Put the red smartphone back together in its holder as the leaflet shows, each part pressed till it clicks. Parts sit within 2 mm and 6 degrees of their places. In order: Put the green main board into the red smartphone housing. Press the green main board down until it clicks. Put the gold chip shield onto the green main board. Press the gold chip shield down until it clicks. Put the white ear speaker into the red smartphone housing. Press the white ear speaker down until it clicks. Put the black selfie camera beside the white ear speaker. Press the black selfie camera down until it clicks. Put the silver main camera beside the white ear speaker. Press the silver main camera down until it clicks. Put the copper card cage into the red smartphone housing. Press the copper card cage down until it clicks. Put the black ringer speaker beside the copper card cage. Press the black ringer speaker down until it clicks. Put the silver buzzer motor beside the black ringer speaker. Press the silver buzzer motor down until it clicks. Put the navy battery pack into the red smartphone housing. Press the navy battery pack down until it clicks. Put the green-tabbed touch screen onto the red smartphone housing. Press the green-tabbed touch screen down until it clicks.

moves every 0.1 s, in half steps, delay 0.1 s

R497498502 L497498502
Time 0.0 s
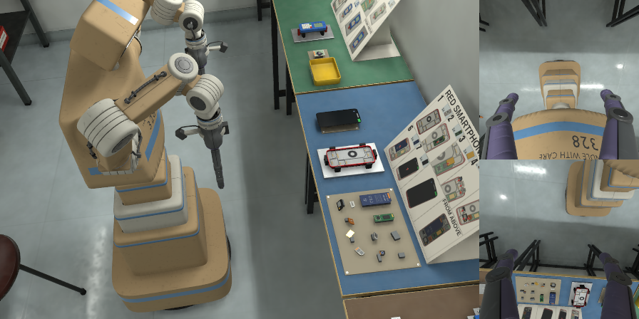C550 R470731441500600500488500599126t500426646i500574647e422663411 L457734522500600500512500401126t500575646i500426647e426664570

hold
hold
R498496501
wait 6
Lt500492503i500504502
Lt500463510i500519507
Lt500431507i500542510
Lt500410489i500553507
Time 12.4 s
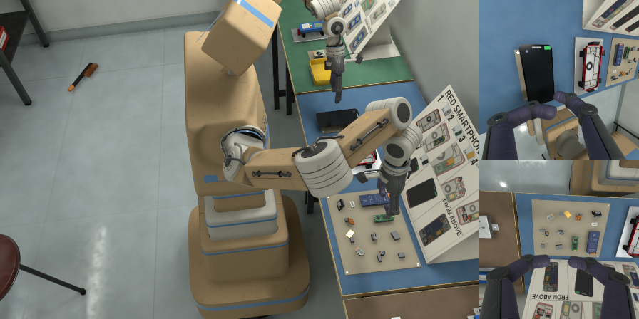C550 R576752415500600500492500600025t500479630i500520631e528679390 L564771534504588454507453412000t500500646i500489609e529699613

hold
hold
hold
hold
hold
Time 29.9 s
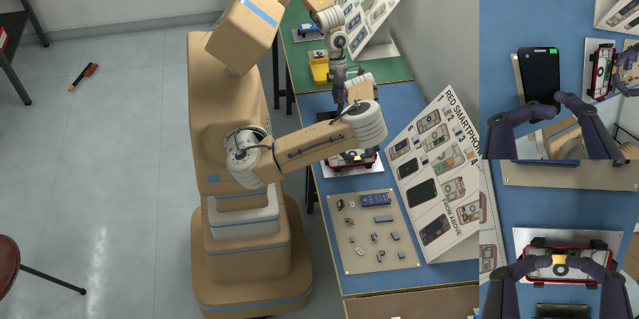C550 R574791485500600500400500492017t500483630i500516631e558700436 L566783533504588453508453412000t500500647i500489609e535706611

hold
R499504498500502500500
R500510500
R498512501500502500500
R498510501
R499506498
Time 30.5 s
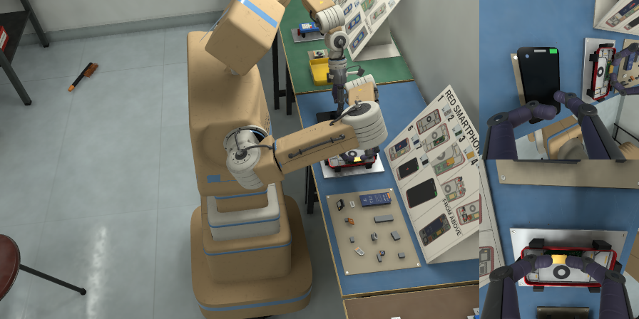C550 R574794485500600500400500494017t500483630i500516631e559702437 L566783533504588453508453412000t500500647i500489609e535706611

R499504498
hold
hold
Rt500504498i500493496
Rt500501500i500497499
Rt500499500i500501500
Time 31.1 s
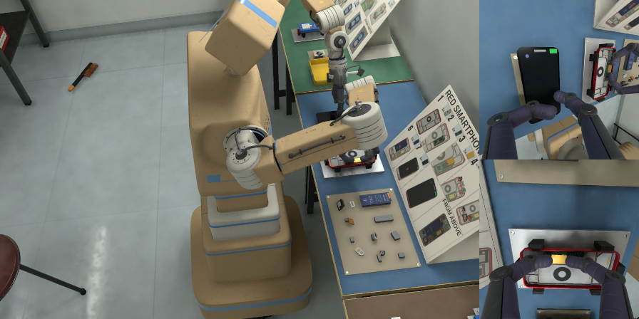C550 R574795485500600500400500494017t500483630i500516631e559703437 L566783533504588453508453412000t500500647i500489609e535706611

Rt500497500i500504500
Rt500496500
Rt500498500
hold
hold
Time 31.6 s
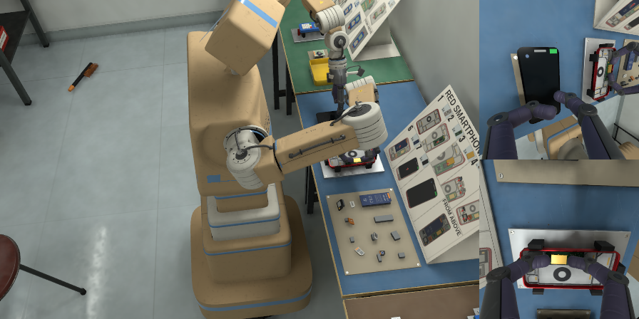C550 R574795485500600500400500494024t500479630i500520631e559703437 L566783533504588453508453412000t500500647i500489609e535706611

R498498497
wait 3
R497494500
R497480500
R498464497500502500500
R496458491500508500500
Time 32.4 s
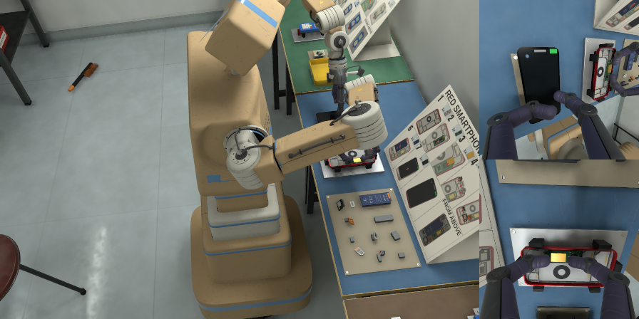C550 R574793485500600500400500494024t500479630i500520631e559702437 L566783533504588453508453412000t500500647i500489609e535706611

R494458482500518500500
R488474461500542500500e497486462
R484488439500568500500e495484444 L499496496
R480498423500586500500e494490429 L502496479
R476498415498594501500 L506496455
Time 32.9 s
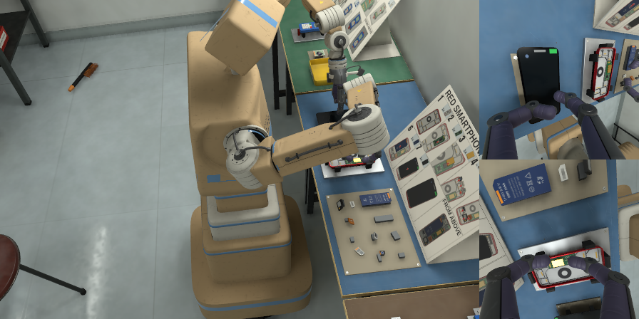C550 R572786476501600501404500529024t500479630i500520631e557697429 L566783532504588453508453412000t500500647i500489609e535706611

R477498412498598501500e487496422 L514498415
R477498412498598501500e481492424 L520498380
R476498415500594503500e478498424 L522498359
R478504421500590503500 L522498359
R482522439498570501500 L520502370
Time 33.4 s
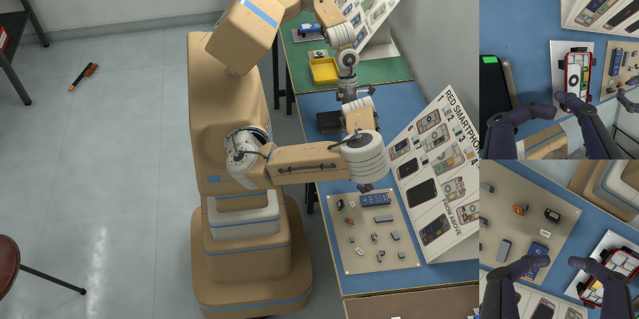C550 R566786454500600500458500591024t500479630i500520631e553695408 L570783506503589454508454412000t500500647i500489609e545706591

R486542458498550501500 L516508388
R492544479500526500500 L510514430
R496532495 L505518474
R498516504 L500512497
hold
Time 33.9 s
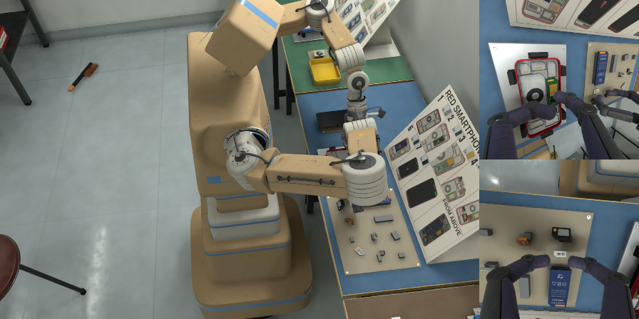C550 R564795446500600501488499599024t500479630i500520631e552702399 L574787486503589454508454412000t500500647i500489609e549709568

hold
hold
L498498501
hold
R498496504 L498498504
L498498504
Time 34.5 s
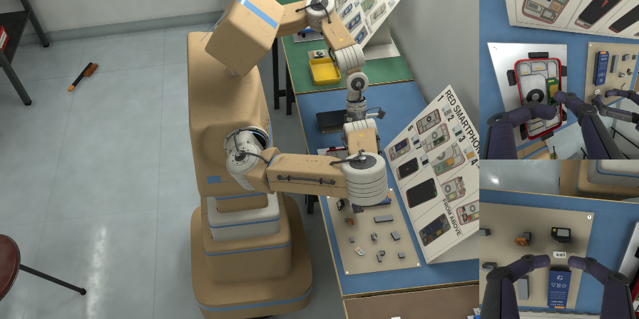C550 R564796447500600500488500599024t500479630i500520631e552703399 L574787486504588453508453412000t500500647i500489609e550710568

hold
R497498502
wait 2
R498500501 L497506502
R498504501 L497516502
R498506501 L497518502
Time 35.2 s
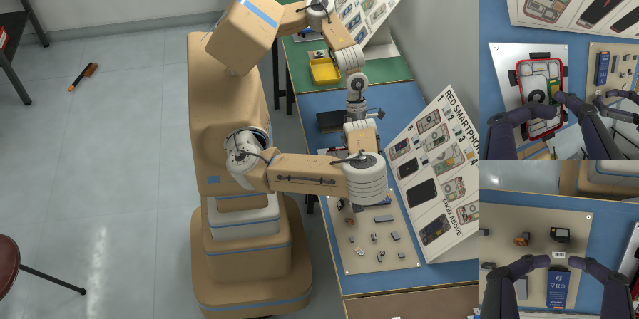C550 R564796447500600500488500599024t500479630i500520631e553703400 L574788487504588453508453412000t500500647i500489609e550710569

R498508504 L498516501
R497508502 L497514502
R498510501 L498518504t500501500
R500508500 L498518504
R500506500 L498514504
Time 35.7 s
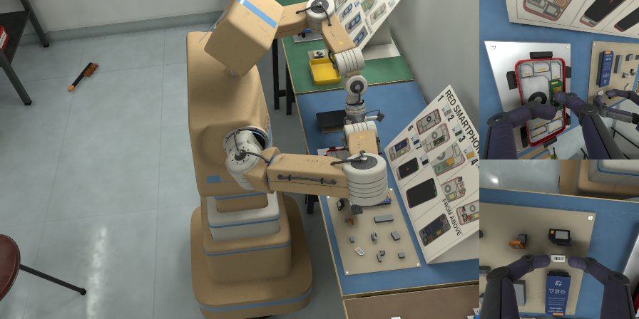C550 R564799447500600500488500599024t500479630i500520631e554705400 L573791487504588452507452412000t500500645i500489609e550712569

R498504501 L498504504
R498502501 L498492504t500499501
R498500501 L498484501
R497498502 L497480500
L496484501
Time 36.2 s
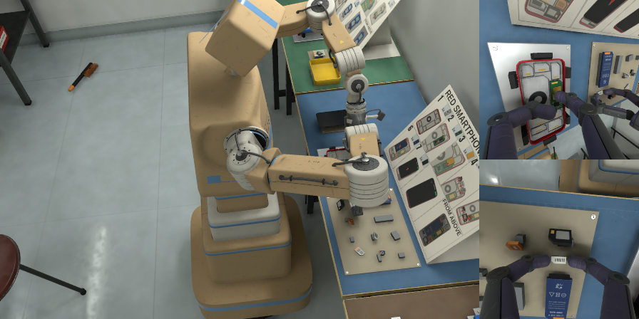C550 R564800447500600500488500599024t500479630i500520631e554706400 L574789487504588453508453412000t500500646i500489609e550711569

hold
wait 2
Rt500506500i500495500
hold
Rt500505500i500495500
Rt500499499i500499499
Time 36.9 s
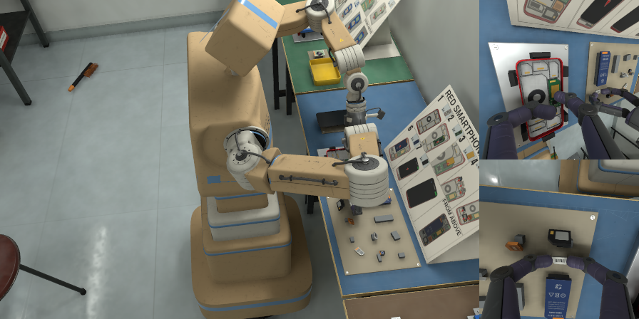C550 R564800447500600500488500599017t500484630i500517631e554706400 L574788487504588453508453412000t500500646i500489609e550710569

R498498501t500501498i500496497
Ri500494497
R498496501t500503499 L498490504
R498490501i500494498 L498476507
R497480502t500505498i500493497 L493470530
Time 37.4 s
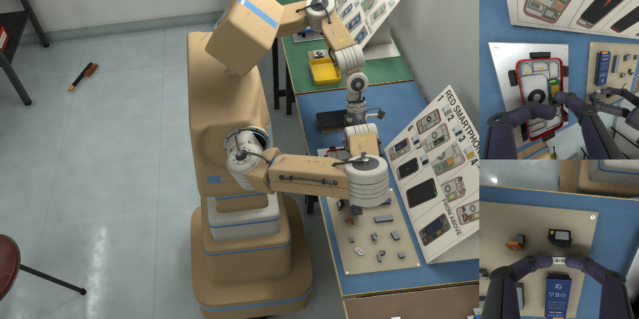C550 R564800447500600500488500599016t500483630i500516630e554706400 L574788487504588453508453412000t500500646i500489609e550710569

R498468504 L484476569e490476567
R508452524t500506497i500492496 L479486608
R522432556498502501500e505454554 L476492631
R537436592e514456589 L472498643
R549462618500504500500 L471498642
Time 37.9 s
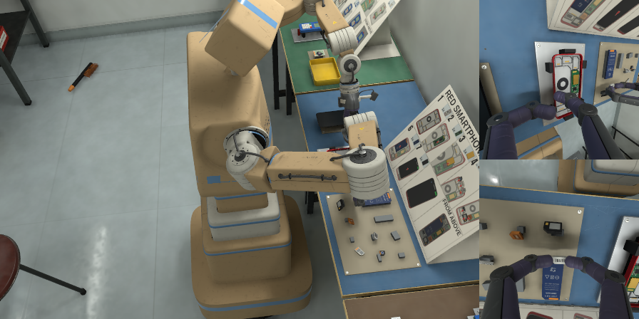C550 R566791452500600500488500599016t500483630i500516630e554700405 L570783506505588453508453412000t500500646i500489609e546705588

R554486629 L476500621
R558496634502504499500 L480498587
R550502620 L489500548
R543510600 L494498519
R529516566502502496500 L497498502
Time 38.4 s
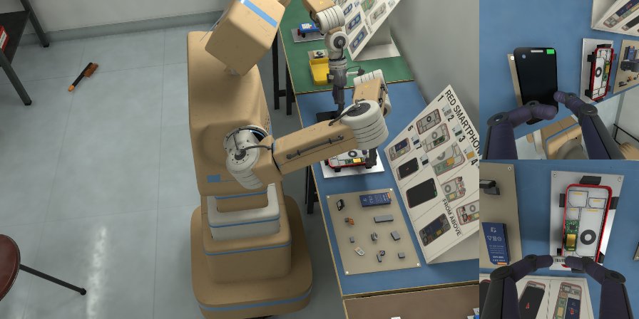C550 R580786483499600500491500600016t500483630i500516630e558699437 L566783532504588453507453412000t500500646i500489609e535706611

R514522529
R504520505
hold
hold
hold
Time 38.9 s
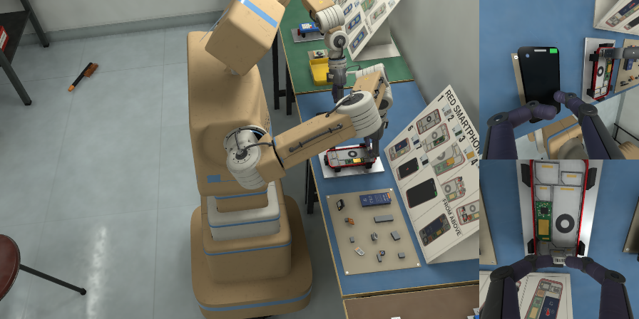C550 R584791492500600500492500600016t500483630i500516630e557703447 L566783533504588453508453412000t500500646i500489609e535706611

hold
hold
R496498495 L498496497
R497500492 L498496494
hold
R498498497
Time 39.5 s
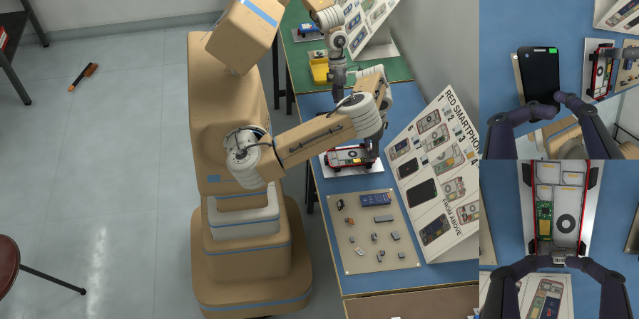C550 R584791492500600501492499600016t500483630i500516630e558703447 L565783532504588453508453412000t500500646i500489609e535706611

hold
L497498500
R498500497
R498506497500498500500
R498510497
R498510497500498500500
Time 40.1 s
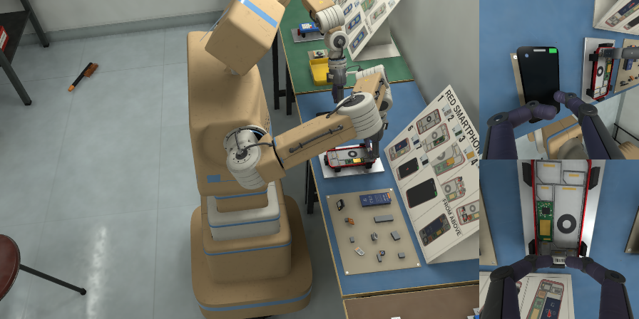C550 R584792492500600501492499600016t500483630i500516630e558704446 L565783533504588453508453412000t500500646i500489609e535706611

R498508497
R498506497
hold
hold
hold
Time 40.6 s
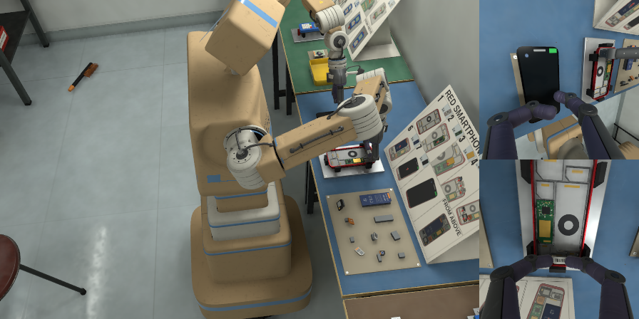C550 R584794492500600501491500600016t500483630i500516630e558705447 L565783532504588453508453412000t500500646i500489609e535706611

Rt500504498i500495498
R499498498t500501500i500499500
Rt500498500i500502500
Rt500496500i500503500
Rt500497500
R496498498
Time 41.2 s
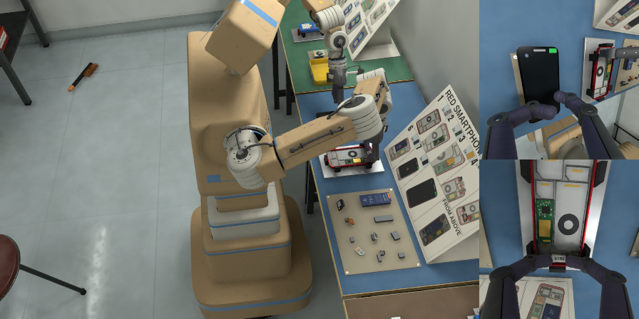C550 R584794492500600501491499600019t500482630i500517631e558705447 L565783533504588453508453412000t500500646i500489609e535706611

hold
hold
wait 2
R498490497
R498476497
R498464494500498500500e493476500
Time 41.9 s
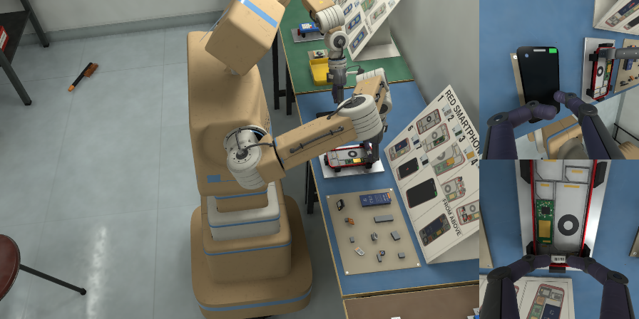C550 R584794492500600501491499600022t500480630i500519631e558705447 L565783532504588453508453412000t500500646i500489609e535706611

R497462490500496500500e492472496
R497468472500488500500
R496480441500474500500
R493492408497460500500
R490498380497448500500
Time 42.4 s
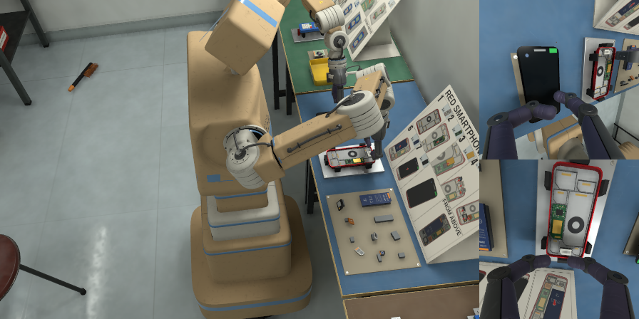C550 R584786486500600500482500598022t500480630i500519631e557698440 L565783533504588453508453412000t500500646i500489609e535706611

R488498364497440500500
R488496354497434500500e478478381
R489498351497434500500e468478387 L501496492
R488498357497436500500e461490392 L509496478
R489498356496434498500e458510387 L522498453
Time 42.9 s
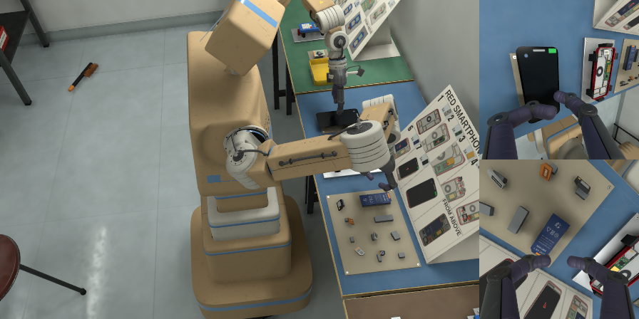C550 R582786452502600499435502576022t500480630i500519631e553693411 L566783532504588453508453412000t500500646i500489609e536706611

R488496354496434498500 L539498418
R489498358496436498500 L550498390
R490498370498440497500e444524415 L554498379
R490506390498448497500e451530432 L556500381499500498500
R492524426497466500500e473532458 L551506394
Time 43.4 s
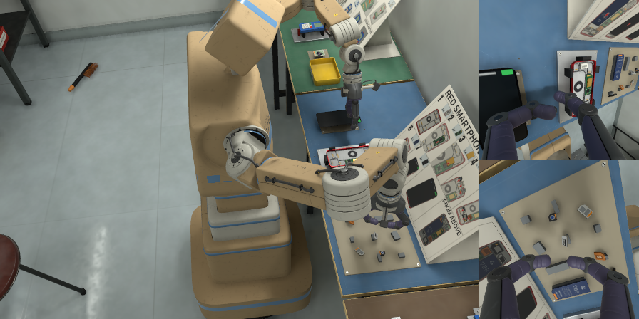C550 R579786416504600500404504529022t500480630i500519631e538696383 L576783511503588454508453412000t500500646i500489609e546706590

R496538461497480500500e496532481 L539514418
R498538484e507532492 L522518453
R498526497e506524495 L508518484
Re507516500
hold
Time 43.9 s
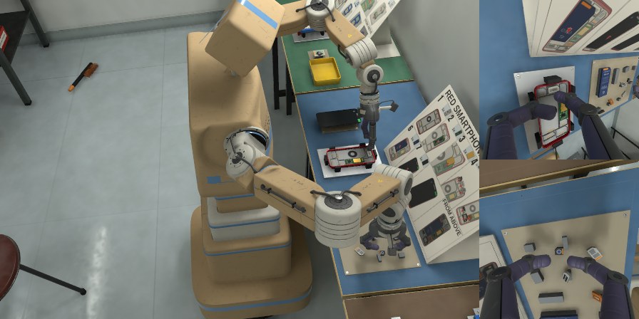C550 R578795405505600500401505512022t500480630i500519631e535704376 L584787493503588453507453412000t500500646i500489609e550710570

L497498502
R498498501
hold
hold
R499496506 L496498505
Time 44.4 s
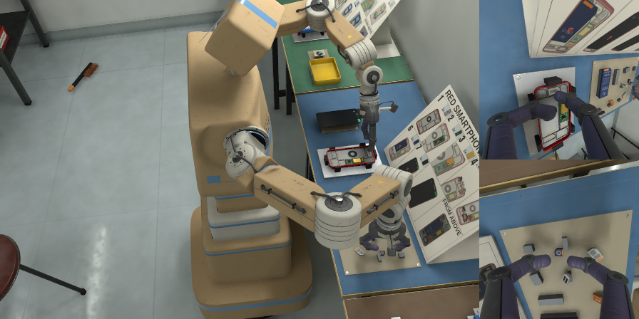C550 R578795405505600499401505512022t500480630i500519631e535705376 L585788493504588453507453412000t500500646i500489609e550710570

R498496507 L498498507
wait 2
R498496501
Rt500503500i500498500
R498498501t500503499i500497499 L497502500
R497502502t500505498i500494497 L497512500
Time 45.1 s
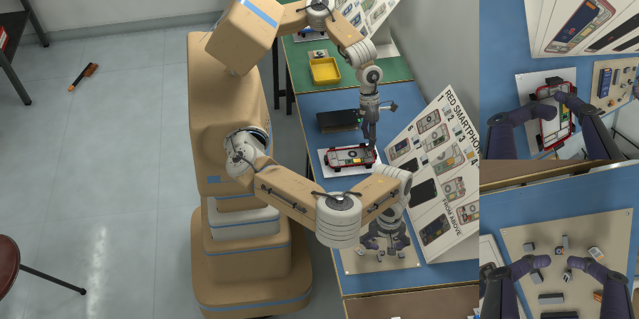C550 R578795406505600499401505512021t500481630i500519631e535705376 L585788493504588453507453412000t500500646i500489609e550710570

R496508501t500501499i500498499 L497518500
R496510501t500502499i500496499 L498518501
R497510500t500499501i500500501 L498514501
R497508500i500502501 L498518504
R498508501 L498518504t500501501
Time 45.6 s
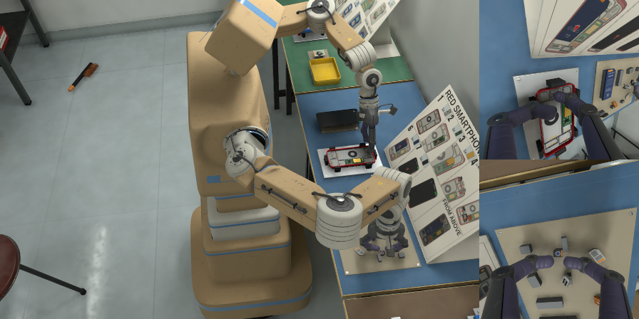C550 R578798406505600500401505512012t500485629i500514629e535706376 L585791493504588453507452412000t500499646i500489609e550712570

R500508503
R500506503 L497510502
R498502501 L497498502
R498500501 L497490502
L497482500t500499501
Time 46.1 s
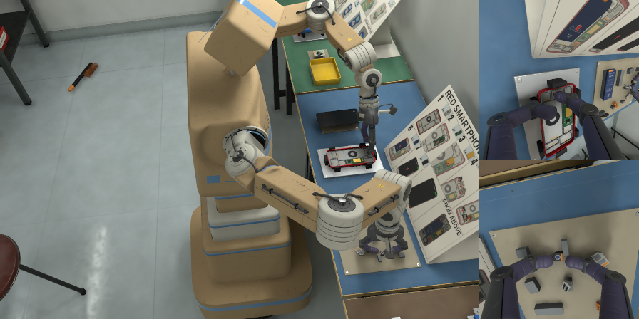C550 R578800406505600499401505512016t500484630i500516630e536707376 L585791493504588453507453412000t500501646i500489609e550713570

L496480501
hold
Lt500500499
hold
Rt500501500i500500501
Rt500505500i500496500
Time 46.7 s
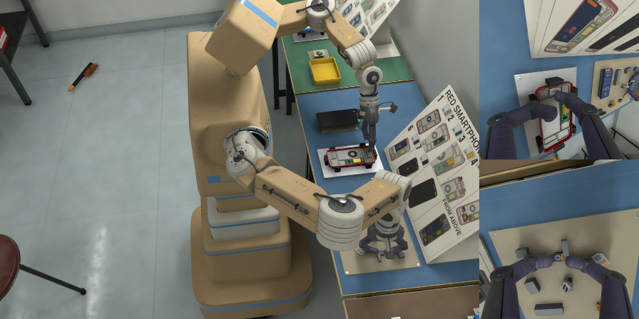C550 R578800406505600499401505512016t500484630i500516630e536707376 L585788493504588453507453412000t500500646i500489609e550711570

Ri500495500
Rt500504500i500495500
Rt500500499i500498499
Rt500502498i500495497
Rt500504496i500493495
